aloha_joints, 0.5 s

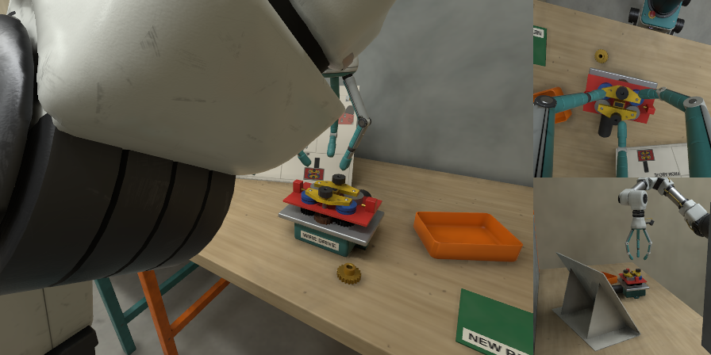R joints -25 140 36 112 -53 70 154, 450 -168 1014, 0 0 -100, 32 95 0, 59, tips 0 -36 200, 31 18 199, -31 18 199. Torso joints 270. Base. Camera -4 -348 1205, 74 52 -42, 55 -83 -5
[-0.432, 2.452, 0.629, 1.962, -0.919, 1.223, 2.680, 0.34, 0.000, -0.036, 0.200, 0.031, 0.018, 0.199, -0.031, 0.018, 0.199, 0.270, 0.000, 0.000, 0.000]

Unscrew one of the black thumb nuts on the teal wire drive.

[-0.459, 2.459, 0.610, 1.977, -0.940, 1.178, 2.698, 0.23, 0.000, -0.028, 0.200, 0.023, 0.013, 0.199, -0.023, 0.013, 0.199, 0.270, 0.000, 0.000, 0.000]
